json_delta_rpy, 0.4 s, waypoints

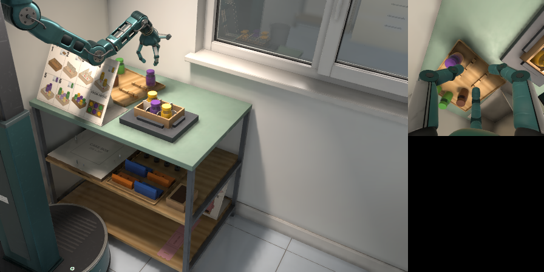R 656 -174 996, 10 -2 -100, -99 3 -10, 55, tips 0 -36 152, 31 18 153, -31 18 152. Base. Camera -911 -1135 1795, 77 32 -56, 42 -90 6

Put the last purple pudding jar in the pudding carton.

{"arm": {"position": {"x": 65.7, "y": 47.1, "z": -21.8}, "rotation": {"roll": -1.0, "pitch": -2.3, "yaw": 5.5}, "grip": 0.37, "thumb": {"thumb_x": 0.0, "thumb_y": -0.1, "thumb_z": 0.0}, "index": {"index_x": 0.2, "index_y": -0.2, "index_z": -0.1}, "middle": {"middle_x": 0.4, "middle_y": -0.6, "middle_z": -0.1}}}
